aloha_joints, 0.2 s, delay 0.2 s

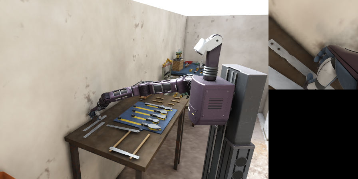R joints 74 30 -85 42 53 -53 54, 690 -297 846, 0 0 -100, 88 -47 0, 21, tips 14 16 90, 14 62 91, 5 37 62, -8 33 56, -18 33 50. Torso joints 644. Base. Camera 452 850 1462, -3 -95 -32, -100 3 1
[1.298, 0.515, -1.481, 0.735, 0.922, -0.921, 0.939, 0.26, 0.014, 0.016, 0.090, 0.014, 0.062, 0.091, 0.005, 0.037, 0.062, -0.008, 0.033, 0.056, -0.018, 0.033, 0.050, 0.644, 0.000, 0.000, 0.000]

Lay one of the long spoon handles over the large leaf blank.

[1.298, 0.524, -1.482, 0.751, 0.918, -0.924, 0.946, 0.26, 0.014, 0.016, 0.090, 0.014, 0.062, 0.092, 0.005, 0.037, 0.062, -0.008, 0.034, 0.055, -0.018, 0.032, 0.050, 0.644, 0.000, 0.000, 0.000]
